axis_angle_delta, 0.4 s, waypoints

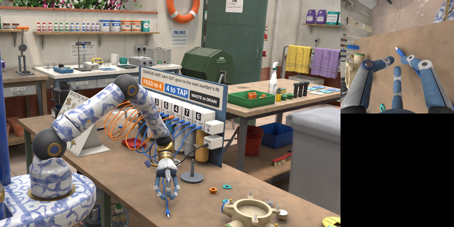R 455 -159 58, -41 -65 -64, 35 54 -77, 18, tips 0 -17 147, 15 8 146, -14 9 146. Base. Camera -372 -1169 741, 61 75 -26, 78 -62 4

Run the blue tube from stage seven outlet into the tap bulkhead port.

position: -0.1 -0.2 -0.4; rotation: -0.06 -0.78 -0.63 0.1; gripper: 1.8; thumb: 0.0 0.0 0.0; index: 0.0 0.1 0.0; middle: 0.0 0.0 0.0
base: 0.0 0.0 0.0
